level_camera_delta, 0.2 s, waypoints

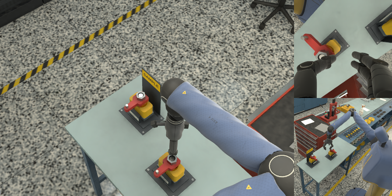R 92 1326 693, -1 100 0, 5 0 100, 45, tips 0 -32 175, 15 35 178, -15 36 178. Camera 1496, 0 83 56, 100 0 0

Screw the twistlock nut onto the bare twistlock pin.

R519501487501499500503t500497501i500500500m500500500
